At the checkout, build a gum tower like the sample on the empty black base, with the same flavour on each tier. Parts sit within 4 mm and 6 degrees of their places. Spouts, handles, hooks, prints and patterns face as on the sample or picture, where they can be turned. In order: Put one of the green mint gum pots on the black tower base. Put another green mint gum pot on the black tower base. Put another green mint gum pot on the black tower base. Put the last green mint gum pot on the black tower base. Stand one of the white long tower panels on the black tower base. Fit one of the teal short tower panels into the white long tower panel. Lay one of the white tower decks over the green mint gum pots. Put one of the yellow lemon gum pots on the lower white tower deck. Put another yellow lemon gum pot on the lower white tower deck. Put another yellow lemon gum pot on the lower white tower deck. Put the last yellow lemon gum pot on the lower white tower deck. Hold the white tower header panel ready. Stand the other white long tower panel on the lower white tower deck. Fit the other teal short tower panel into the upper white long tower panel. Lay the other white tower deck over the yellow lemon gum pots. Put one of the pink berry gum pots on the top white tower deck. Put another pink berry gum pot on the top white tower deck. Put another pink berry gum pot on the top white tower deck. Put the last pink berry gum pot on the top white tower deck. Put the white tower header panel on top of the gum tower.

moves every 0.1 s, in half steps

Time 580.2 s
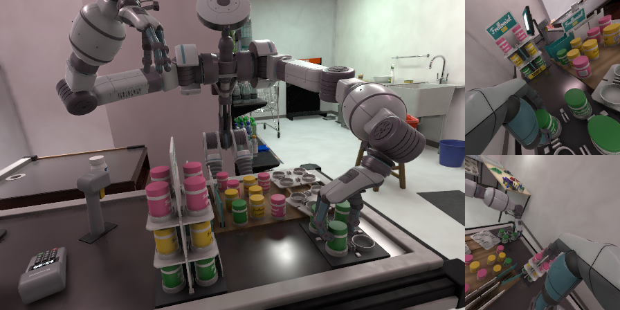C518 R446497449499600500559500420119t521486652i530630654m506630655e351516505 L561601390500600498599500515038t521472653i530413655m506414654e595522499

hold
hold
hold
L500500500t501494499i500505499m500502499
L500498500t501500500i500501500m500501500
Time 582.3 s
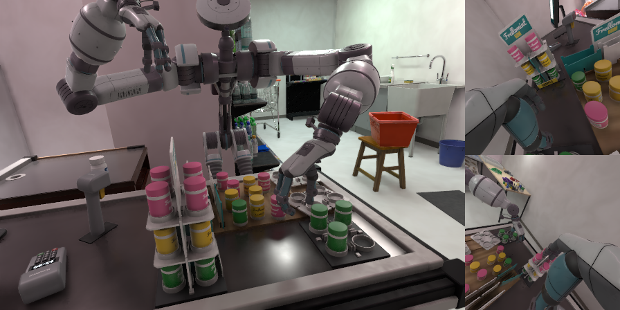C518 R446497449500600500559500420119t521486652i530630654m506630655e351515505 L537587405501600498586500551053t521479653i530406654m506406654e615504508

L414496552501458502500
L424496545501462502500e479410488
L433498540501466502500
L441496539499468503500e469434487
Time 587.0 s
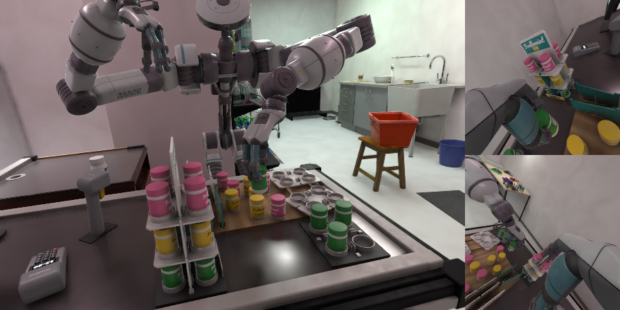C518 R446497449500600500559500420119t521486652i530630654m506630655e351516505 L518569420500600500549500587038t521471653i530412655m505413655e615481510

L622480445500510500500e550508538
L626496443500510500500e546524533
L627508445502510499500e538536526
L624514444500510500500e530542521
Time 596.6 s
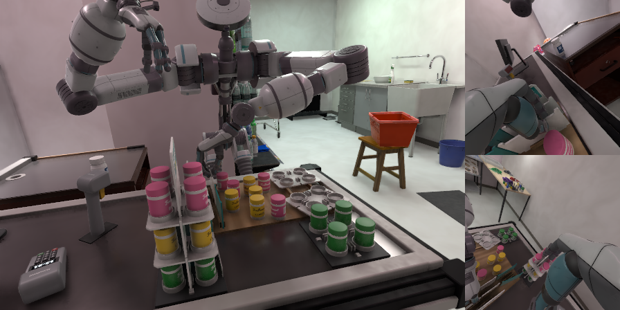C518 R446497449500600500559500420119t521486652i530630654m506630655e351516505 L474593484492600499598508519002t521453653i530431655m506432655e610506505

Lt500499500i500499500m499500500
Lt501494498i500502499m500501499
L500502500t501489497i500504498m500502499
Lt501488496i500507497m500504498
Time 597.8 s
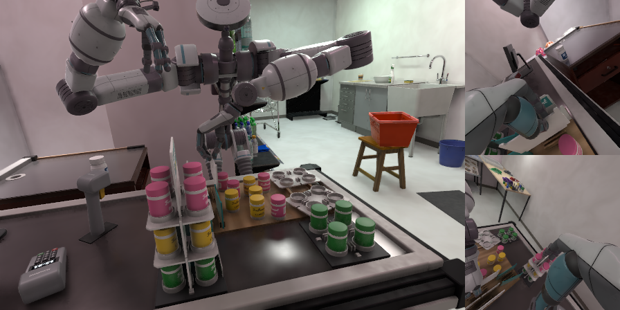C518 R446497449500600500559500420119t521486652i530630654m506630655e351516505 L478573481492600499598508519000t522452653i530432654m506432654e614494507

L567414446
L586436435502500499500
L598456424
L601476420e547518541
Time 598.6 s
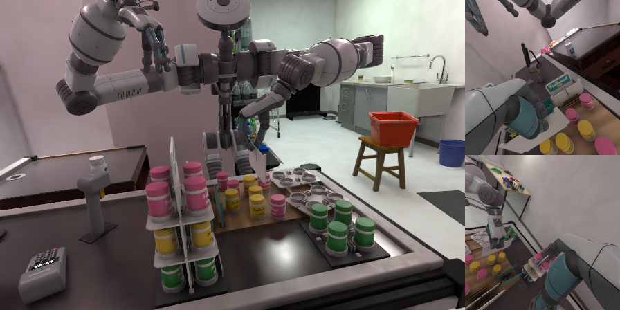C518 R446497449500600500559500420119t521486652i530630654m506630655e351516505 L517559451492600500598508518000t522452653i530432654m506432654e632495524

L605500418e514520515
L603502419e509518509
L603502419e504516504
L601508420e495518494
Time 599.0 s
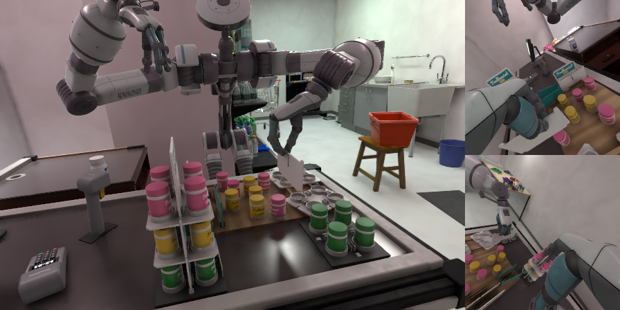C518 R446497449499600500559500420119t521486652i530630654m506630655e351516505 L536560437492600500598508518000t522452653i530432654m506432654e635500526

L602514418499502498500e491518491
L597530422e483522484
L589552428e479530479
L576564437e476532479
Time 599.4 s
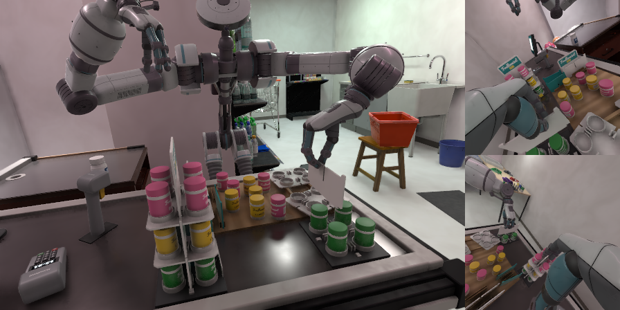C518 R446497449499600500559500420119t521486652i530630654m506630655e351515505 L559567419491600500598508517000t522452653i530432654m506432654e632505523

L558586455499500498500e477542480
L538586470t500490497m501505498e481542485
L521578483e483538488
L507560492e488528495
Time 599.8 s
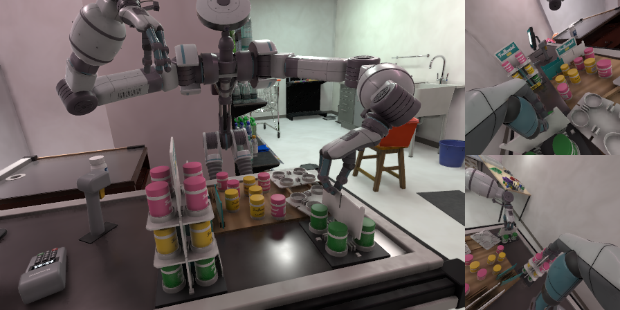C518 R446497449499600500559500420119t521486652i530630654m506630655e351516505 L567583414491600500598508517000t522452653i530432654m506432654e627514520

L501536497e494516496
L500522500
L500510500
hold
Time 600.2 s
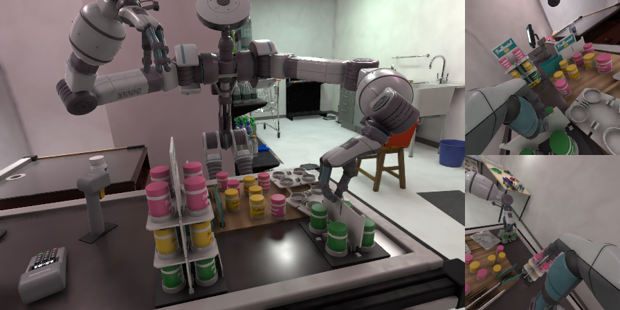C518 R446497449499600500559500420119t521486652i530630654m506630655e351516505 L567587413492600500598508517000t522452653i530432654m506432655e626516519

hold
hold
hold
L498506501496502497500
L498514501491504496500
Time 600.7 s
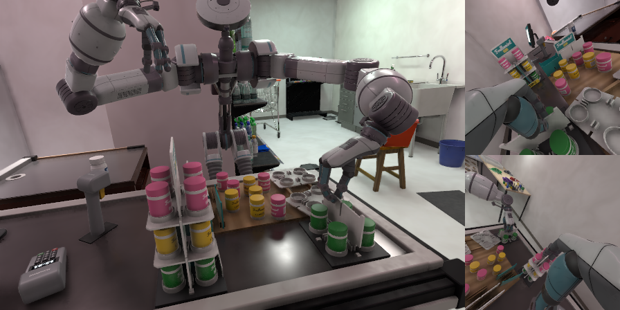C518 R446497449500600500559500420119t521486652i530630654m506630655e351516505 L566588413493600498598507516000t522452653i530432654m506432655e626516519

L499522503
L499524503
L500520500
L499516498
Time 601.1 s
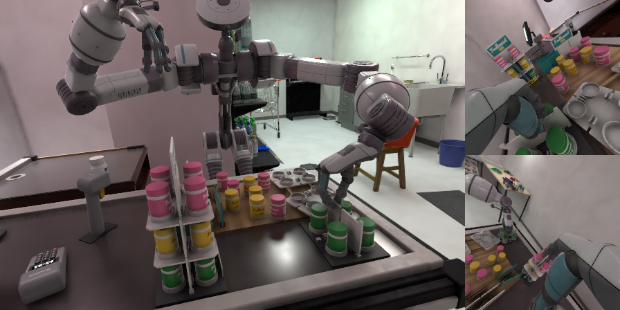C518 R446497449499600500559500420119t521486652i530630654m506630655e351516505 L567593414494600496599506515000t522452653i530432654m506432655e627519520

L500510500
hold
hold
hold
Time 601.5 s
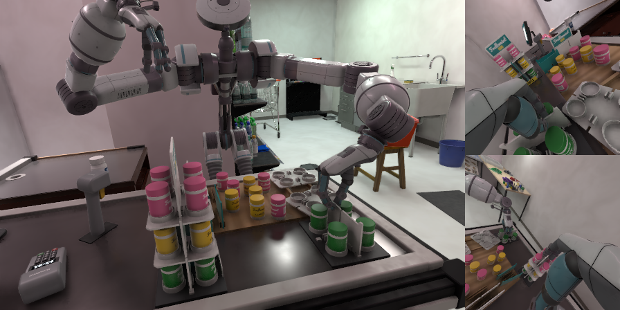C518 R446497449500600500559500420119t521486652i530630654m506630655e351516505 L566594414494600496599506515000t522452653i530432654m506432654e626519520

hold
Lt500495498i500503499m500503498
L500498500t501500500i500501500m500501500
Lt500501500i500499500m500499500
hold
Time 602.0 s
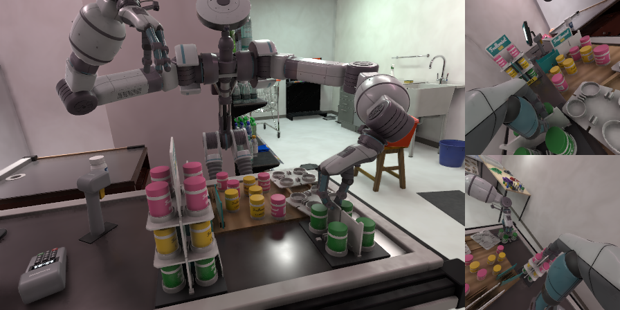C518 R446497449500600500559500420119t521486652i530630654m506630655e351516505 L566593414494600496599506515002t522453653i530431654m506431655e626519520

Lt500501500i500499500m500499500
Li500499500m500498500
Lt500505500i500495500m500495500
L500498500t500505500i500496500m500496500
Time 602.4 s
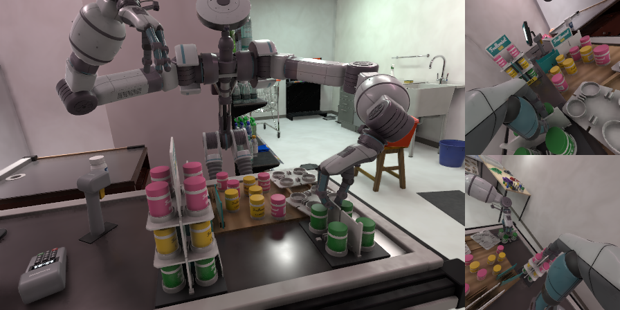C518 R446497449500600500559500420119t521486652i530630654m506630655e351516505 L566593414494600496599506515007t522455653i530427654m506427655e626519520

L500486500t500506500
L498474501i500501500e504480500
L486466503t500501500
L468464507i499500500m500499500
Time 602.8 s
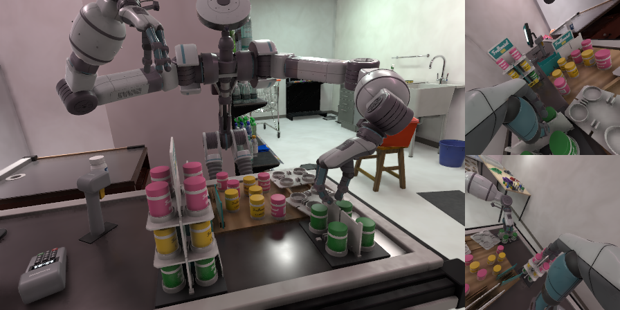C518 R446497449499600500559500420119t521486652i530630654m506630655e351516505 L565588414494600496599507515012t522459653i530427654m506426655e627516520

L435474513i500499500
L402480518i500498500e488484486
L375488523502498499500e480482479
L365490525e473482473
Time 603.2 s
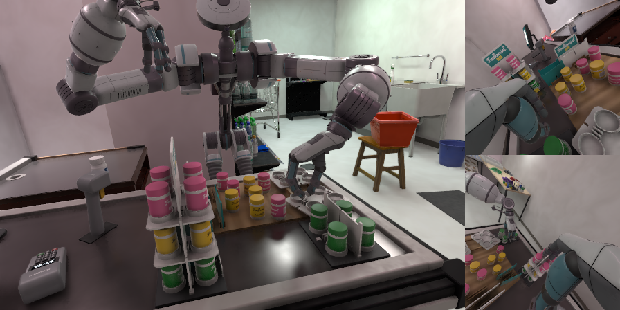C518 R446497449499600500559500420119t521486652i530630654m506630655e351516505 L544584418495600497599506516013t522459653i530425654m506425655e625513517

L361494527503496501500e464488469
L361492525e458488465
L361496527501498502500e452488462
L362500529501498502500e445490458
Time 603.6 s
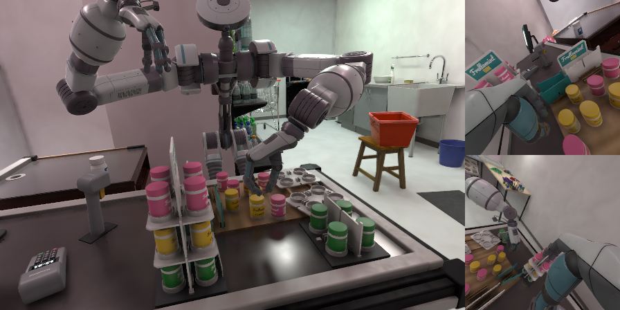C518 R446497449499600500559501420119t521486652i530630654m506630655e351516505 L515583423495600498598506518013t522459653i530425654m506425655e616510510

L367500524501496502500e444488461
L375502523e440490461
L394506522501498502500e445494467
L419508516e456496475
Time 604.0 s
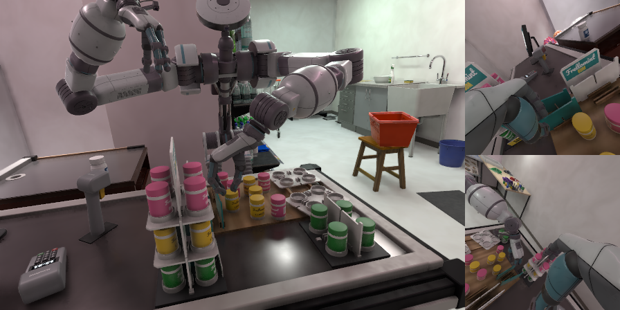C518 R446497449499600500559500420119t521486652i530630654m506630655e351515505 L490584427494600499598506520013t522459653i530425654m506425655e604507501

L451514509e472504485
L473514505e485506492
L492508502e495506498
L498504501e501504502
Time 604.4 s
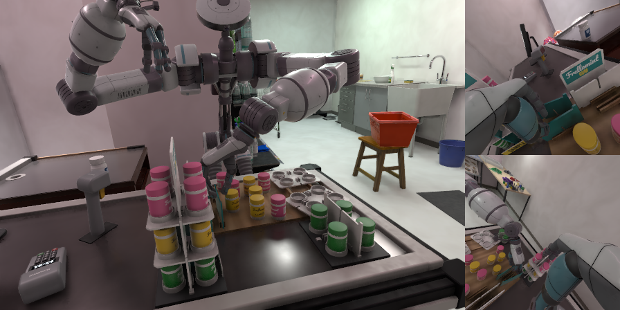C518 R446497449499600500559500420119t521486652i530630654m506630655e351516505 L485586428494600499598506520013t522459653i530425654m506425655e600508499

Le500502500
hold
hold
hold
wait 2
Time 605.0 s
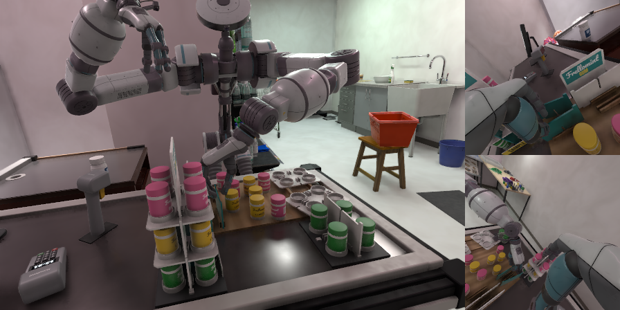C518 R446497449500600500559500420119t521486652i530630654m506630655e351516505 L485586428494600499598506520013t522459653i530425654m506425655e600508499

L500510500501500502500
L499520498
L499532498501500502500
L499532498
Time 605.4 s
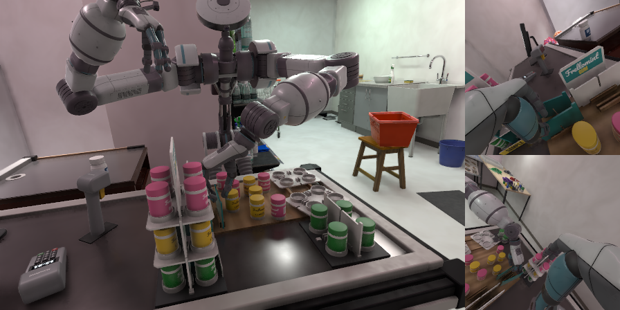C518 R446497449500600500559500420119t521486652i530630654m506630655e351516505 L485590428493600499598507520013t522459653i530425654m506425655e600511499

L500528500e498512501
L501520502e497506499
L499510503e497502499
hold
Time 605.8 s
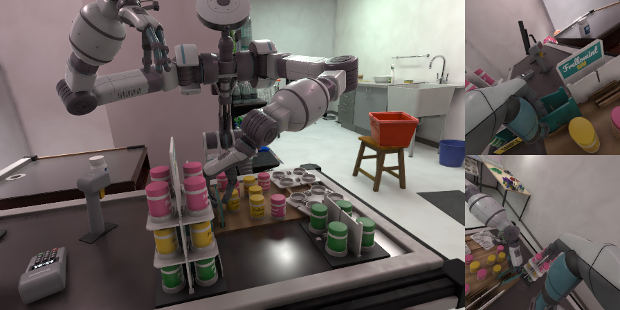C518 R446497449500600500559500420119t521486652i530630654m506630655e351516505 L485595428493600499598507520013t522459653i530425654m506425655e599514499

L499500498
hold
Lm499502500
Lt500496501i500503501m499506500
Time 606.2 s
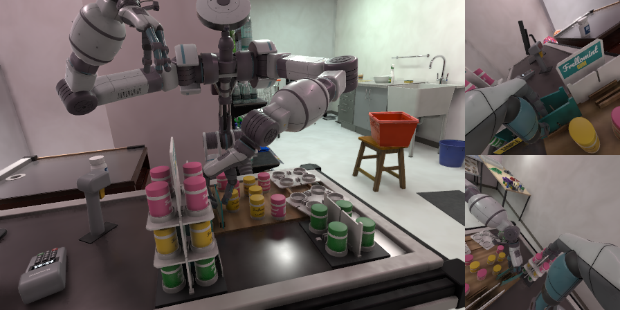C518 R446497449500600500559500420119t521486652i530630654m506630655e351516505 L485595428493600499598507520013t522459653i530425654m506425655e599514499

hold
Lt500496500i500504500m500506499
Lt500494500i500506500m500506500
Lt500494500i500506500
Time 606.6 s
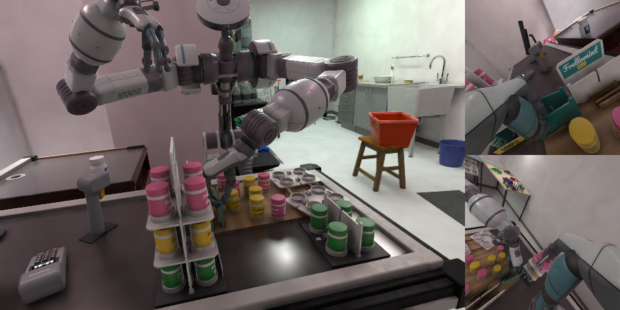C518 R446497449500600500559500420119t521486652i530630654m506630655e351516505 L485595428493600499598507520003t522455654i530430655m505432655e599514499

Lt499500500i500506500m501500500
Lt500496498i500502499m501503498
Lt500491496i499504497m501504497
Lt501486495i499505497m500505497
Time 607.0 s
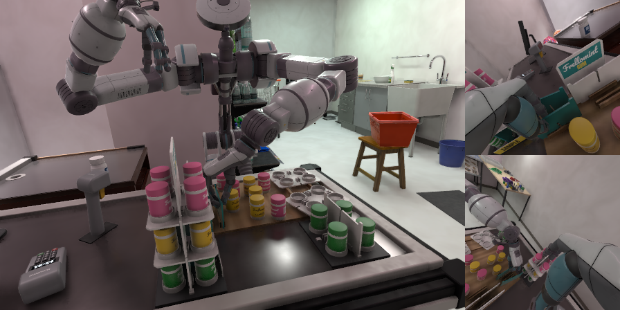C518 R446497449500600500559500420119t521486652i530630654m506630655e351516505 L485594428493600499598507520001t522454654i530433655m506433655e599514499

L500498500m500505498
L500486500i500506498
L500470500
L503448501500498500500
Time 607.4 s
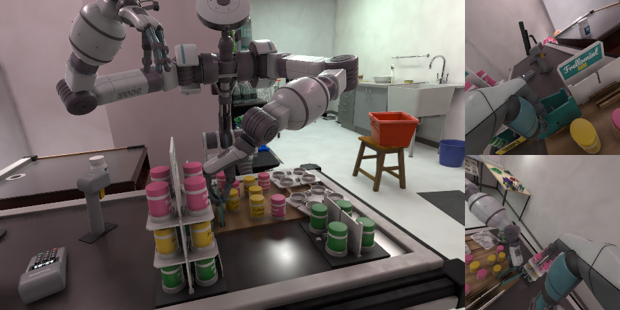C518 R446497449500600500559500420119t521486652i530630654m506630655e351516505 L485593428493600499598507520000t522453653i530433654m506433655e599512499

L511430499500492500500e518450504
L531416491500478500500e534424514
L557414485500462500500e548406525
L583426478501448502500e559398537
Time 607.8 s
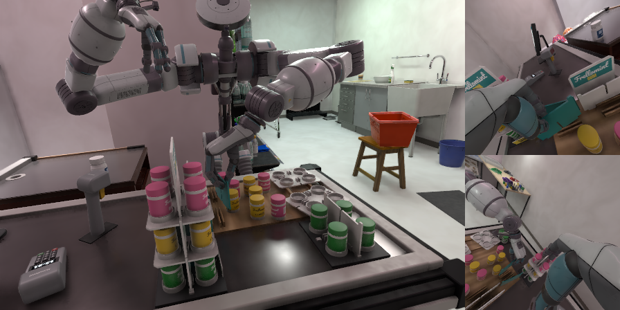C518 R446497449500600500559500420119t521486652i530630654m506630655e351515505 L491576426493600498594507534000t522453653i530433654m506434655e606498502

L606444474501442502500
L618462468500438500500
L622476468500438500500
L622486468500438500500e540436545
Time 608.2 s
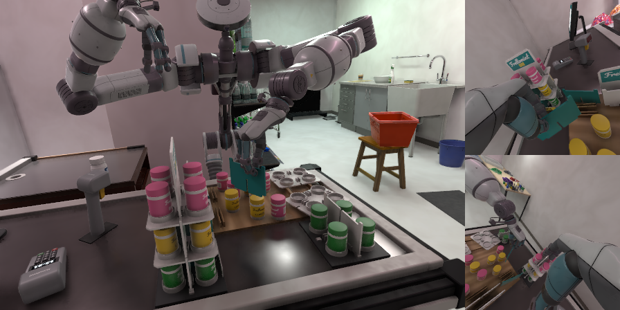C518 R446497449500600500559500420119t521486652i530630654m506630655e351516505 L514567420494600495571508570000t522453653i530432654m506434655e618480512

L624492467502436499500
L622494466501436497500
L623498465499436498500e537496533
L625500464499436498500e532504529
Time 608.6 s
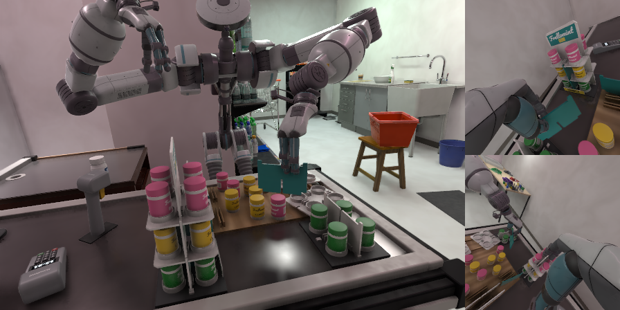C518 R446497449500600500559500420119t521486652i530630654m506630655e351516505 L540566414496600493533507594000t522453653i530432654m506434655e625475520

L623502465499438498500e527506522
L616506469499442498500e518510513
L606508469499448498500e513510509
L586516475501464497500e506514504
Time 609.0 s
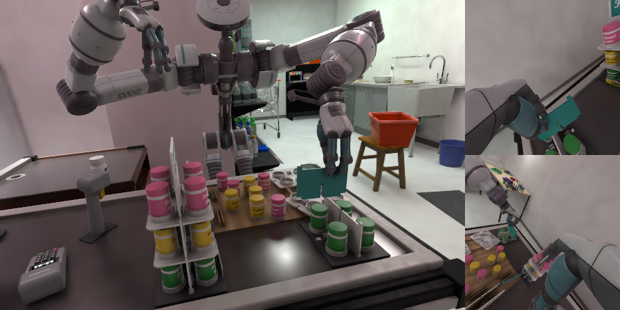C518 R446497449500600500559500420119t521486652i530630654m506630655e351516505 L564567408499600492493508599000t522453653i530432654m506434655e630477525

L564520481501478497500e505514502
L538522490
L518522496
L504512498
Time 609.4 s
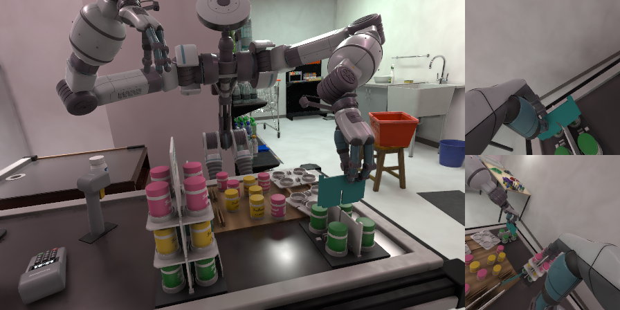C518 R446497449499600500559500420119t521486652i530630654m506630655e351516505 L574571405500600493483507598000t522453653i530432654m506434655e631479525

hold
hold
L500500500
hold
hold
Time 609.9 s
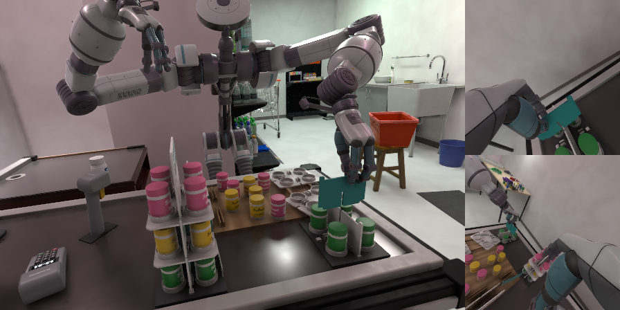C518 R446497449500600500559500420119t521486652i530630654m506630655e351516505 L574571405501600492483508598000t522453653i530432654m506434655e631480525

L500510500497506499500
L500520500497512499500
L501538502499510498500
L502546499e496520491
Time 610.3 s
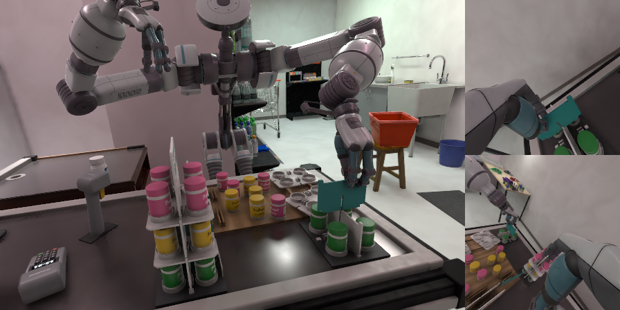C518 R446497449500600500559500420119t521486652i530630654m506630655e351516505 L574574405501600491488509599000t522453653i530432654m506434655e632482525

L500554500e496524491
L499552498e496526491
L500554500e499534494
L500548500e496530491
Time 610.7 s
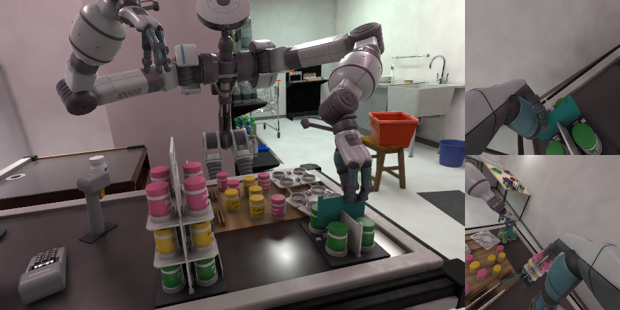C518 R446497449499600500559500420119t521486652i530630654m506630655e351516505 L574586405501600491489509599000t522453653i530432654m506434655e631488523

L498540501498500501500e497524495
L498530501e498518496
L501526502e498516496
L500520500
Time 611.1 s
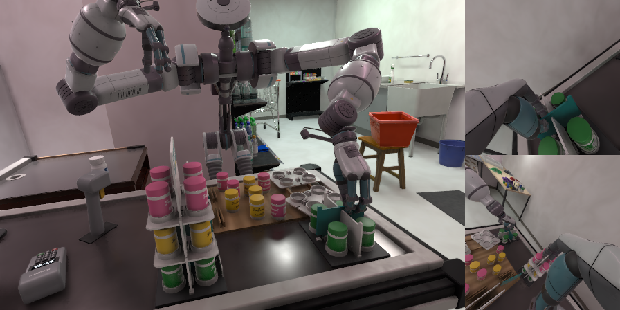C518 R446497449499600500559500420119t521486652i530630654m506630655e351516505 L574594405501600491489509599000t522453653i530432654m506434655e630492522

hold
L500504500
hold
hold
L500500500
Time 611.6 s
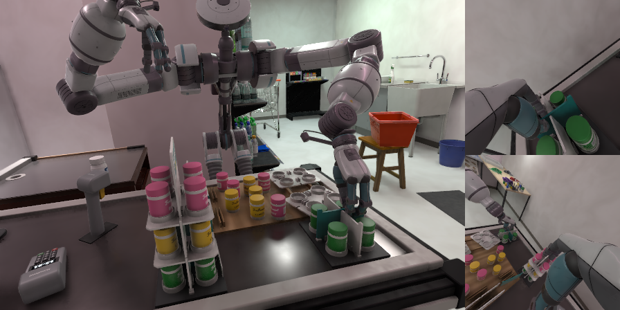C518 R446497449500600500559500420119t521486652i530630654m506630655e351516505 L574595405501600491489509599000t522453653i530432654m506434655e630493521

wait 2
L500498500t501494499i500503499m500503499
Lt500501500i500501500m500501500
Li500499500m500499500
hold
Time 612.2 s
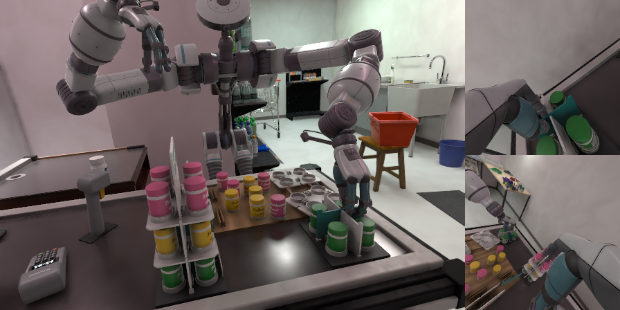C518 R446497449500600500559500420119t521486652i530630654m506630655e351516505 L574595405501600491489509599002t522455653i530431655m506433655e630493521

Lt500500499i500499500m500498500
Lt500501500i500498500m500498500
Lt500505500i500495500m500495500
L500496500t500508500i500492500m500490500
L500484500t500510500i500490500m500488500
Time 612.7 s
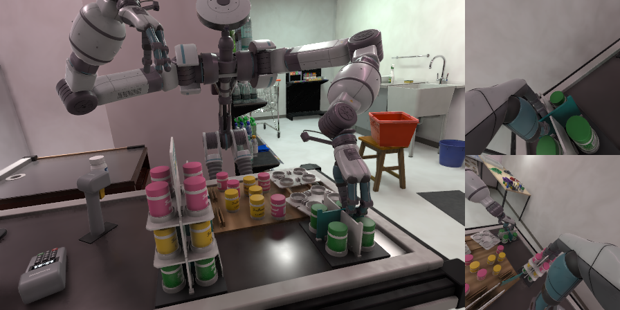C518 R446497449500600500559500420119t521486652i530630654m506630655e351516505 L574595405501600491489509599012t522459653i530426655m506427655e630493522

L501470502t500511500i500489500m500488500
L498450510502496499500t500512500i500488500m500489500
L496438527503492501500t500512500i500488500m500489500e510458515
L488444562504484500500t500512500i500489500m500489500e521460528
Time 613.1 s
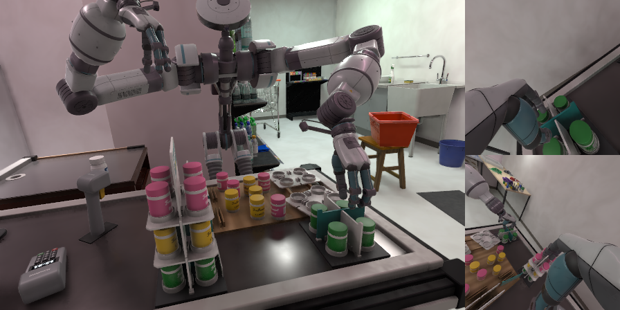C518 R446497449500600500559500420119t521486652i530630654m506630655e351516505 L573586407501600491486509599040t522473653i530412655m506412655e632488524

L482468598507476501500t500511500i500489500m500489500e530476537
L476496622508470503500t500511500i500489500m500489500e529488535
L478518630508468503500t500511500i500489500m500489500e527500531
L479538623508470503500t500512500i500489500m500489500e515514517
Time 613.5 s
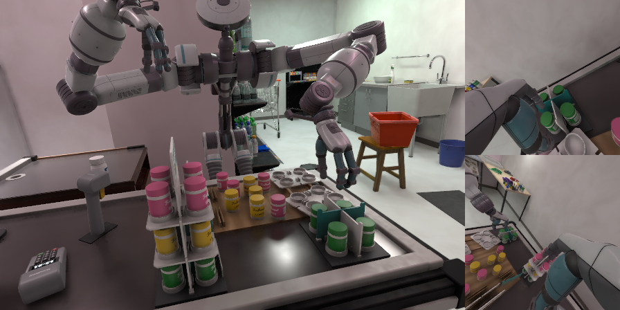C518 R446497449500600500559500420119t521486652i530630654m506630655e351516505 L569583430500600495467505594068t521486653i530398655m505398655e638485531

L480554608510472502500t500512500i500489500m500489500e511526508
L485564577508476503500t500512500i500489500m500489500e499532494
L492564547505482502500t500511500i500490500m500489500e495534489
L496554522t500506500i500493500e491530487
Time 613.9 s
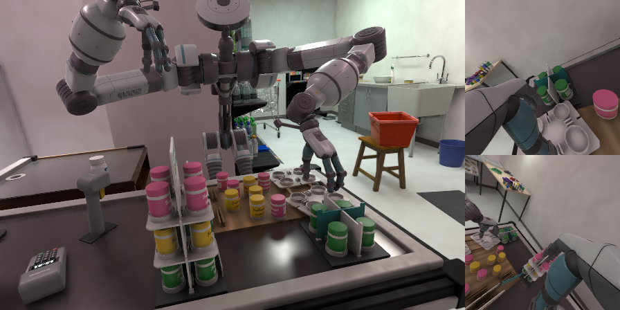C518 R446497449500600500559500420119t521486652i530630654m506630655e351516505 L566594447499600499452500588097t521502653i530384655m505384655e639491532

L497532508e493516490
L501516502502500499500
L500508500
hold
